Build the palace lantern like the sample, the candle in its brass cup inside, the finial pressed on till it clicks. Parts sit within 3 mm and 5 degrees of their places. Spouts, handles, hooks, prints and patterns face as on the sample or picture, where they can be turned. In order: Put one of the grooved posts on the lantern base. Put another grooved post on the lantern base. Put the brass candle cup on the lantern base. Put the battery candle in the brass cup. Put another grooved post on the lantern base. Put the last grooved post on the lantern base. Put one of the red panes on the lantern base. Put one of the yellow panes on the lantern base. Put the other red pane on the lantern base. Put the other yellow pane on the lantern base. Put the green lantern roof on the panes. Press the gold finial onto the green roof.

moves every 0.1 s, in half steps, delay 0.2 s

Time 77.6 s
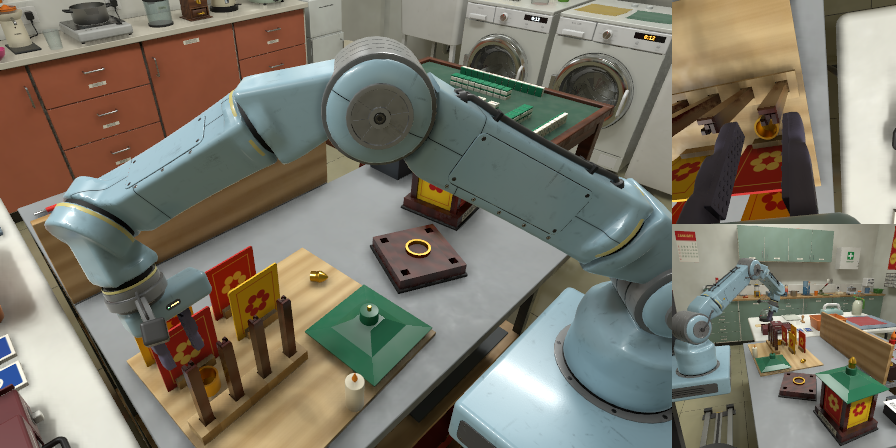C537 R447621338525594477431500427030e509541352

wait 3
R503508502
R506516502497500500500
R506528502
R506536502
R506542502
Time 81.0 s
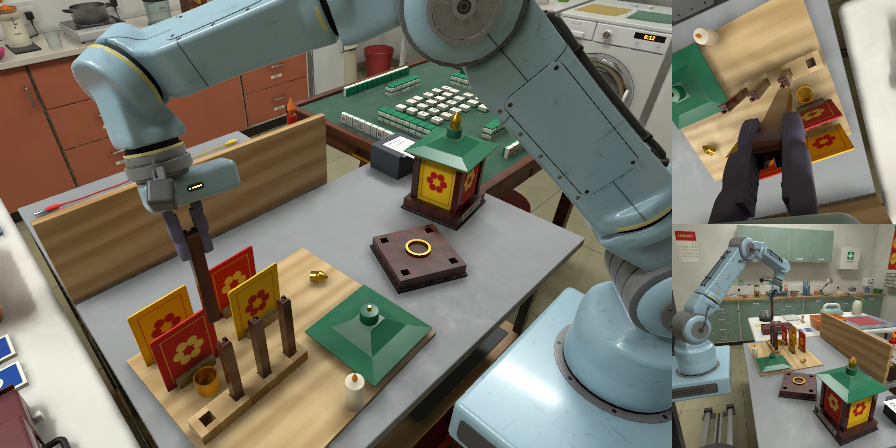C537 R456586350518594471417499444015e526520358

R553480574500536500500
R552484576500536500500
R555486578500538500500
R553492577500536500500
R555496578501536498500
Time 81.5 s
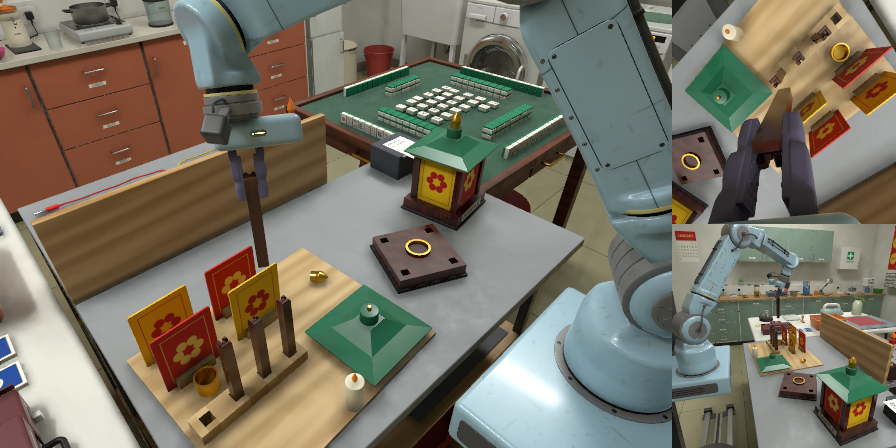C537 R470579370507594466403499476015e541509364

R553498577501536498500
R552498579500538500500
R552500579500538500500
R553502577500536500500
R555508578501536498500
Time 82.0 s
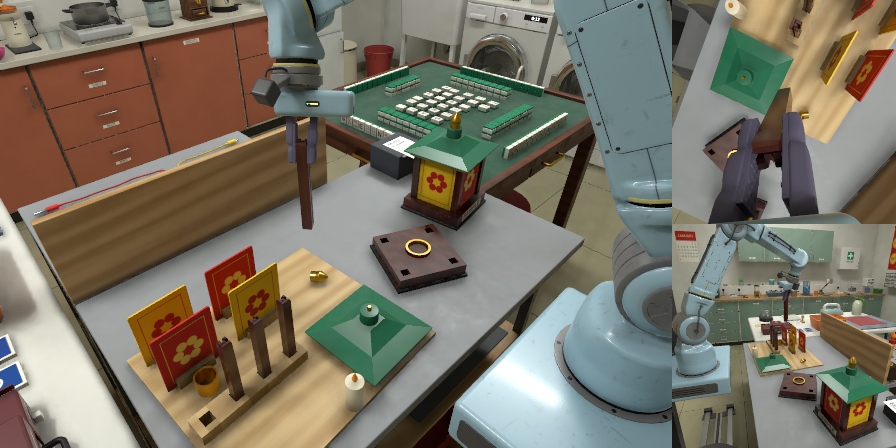C537 R484578391495594466401499511015e552503368

R555510578500538500500
R552514579500538500500
R553520577500536500500
R552526576500536500500
R550532572501536498500e497508522
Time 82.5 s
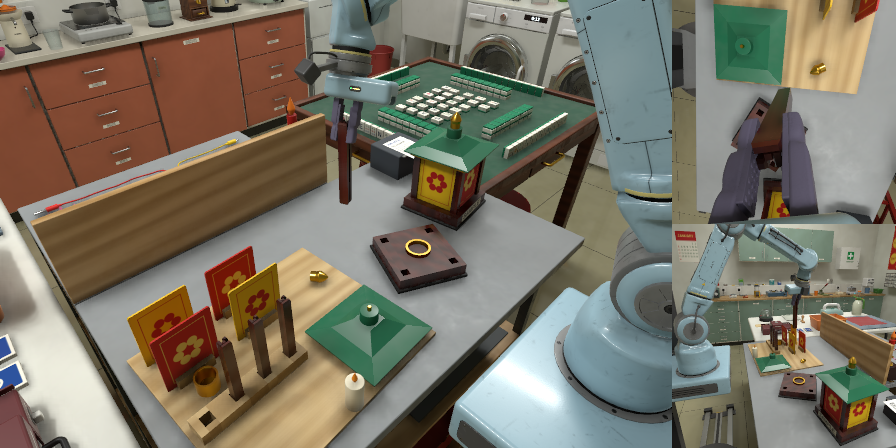C537 R500581415483594470412499548015e558502373

R550540572501538498500
R544548566500538500500
R544558563500538500500
R540566558500538500500
R533576550500538500500
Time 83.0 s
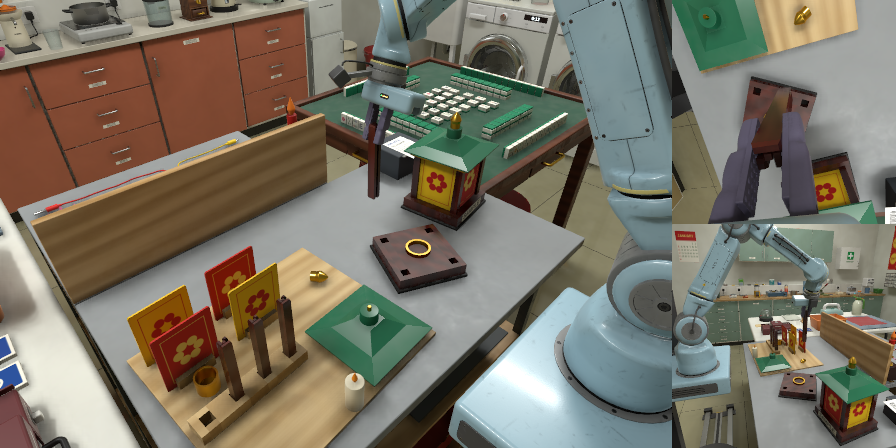C537 R513591434474594477434500575015e558504381

R525582540500536500500
R519586528501532498500
R515584520501528498500
R510574514502520501500
R505558506500510500500
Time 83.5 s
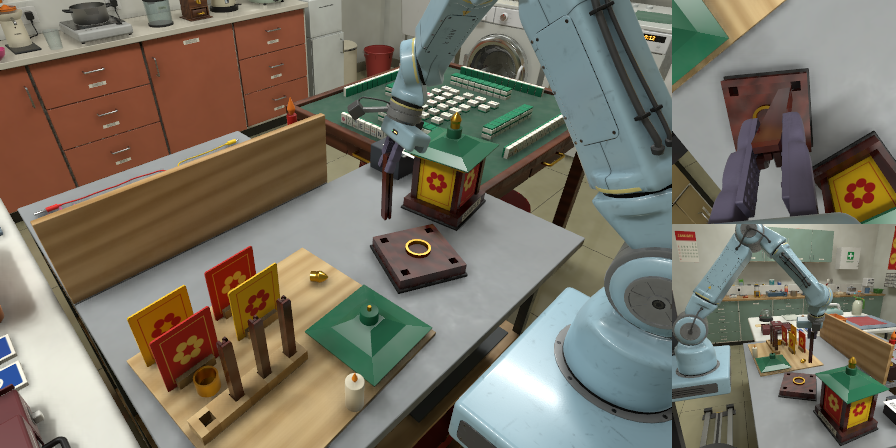C537 R521613445468594487462500593015e553512391

R502542501500504500500
R500526500
R500514500
R500504500500500500500
hold
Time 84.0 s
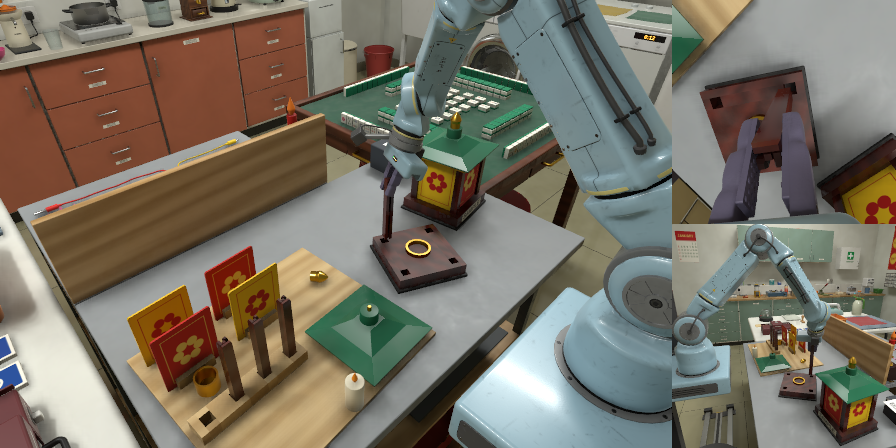C537 R522626447467594490469500595015e549518398

hold
hold
R498494503499500502500
R496490509496500502500
R495492514496500502500
R494500515
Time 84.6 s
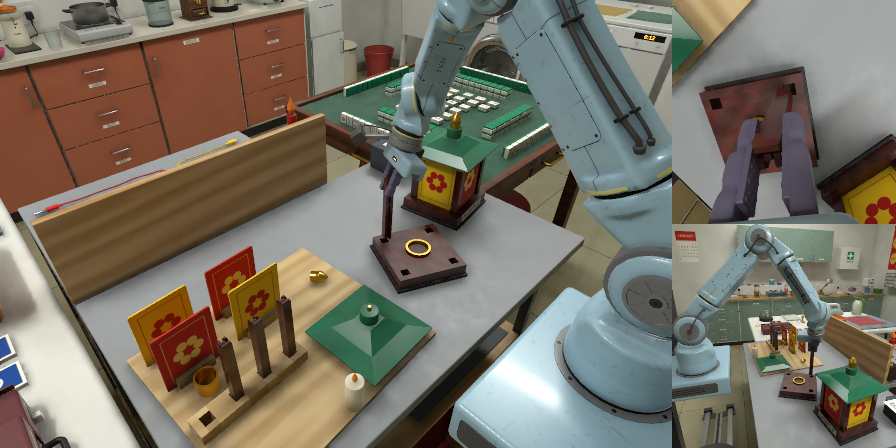C537 R521625448467594489469500595015e549518399

R496502509499500502500
hold
hold
hold
R499504502
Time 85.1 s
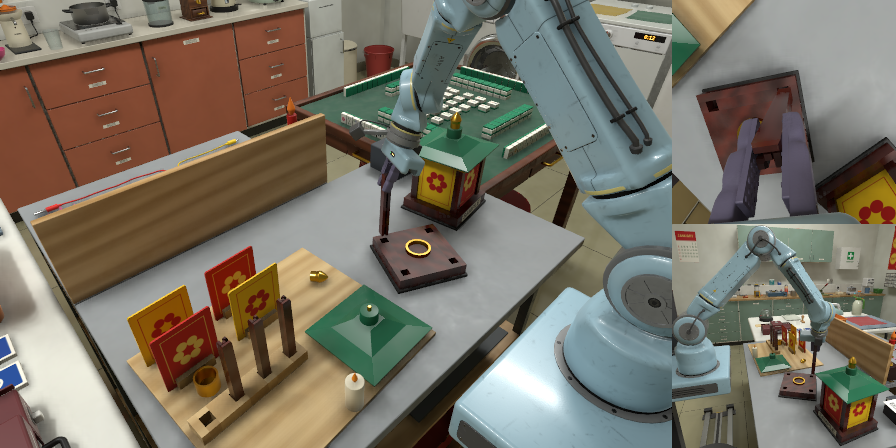C537 R521625450465593487469502595015e549520400

R500510503
R500514503
R499514502
R500516500
R500518500
R500522500
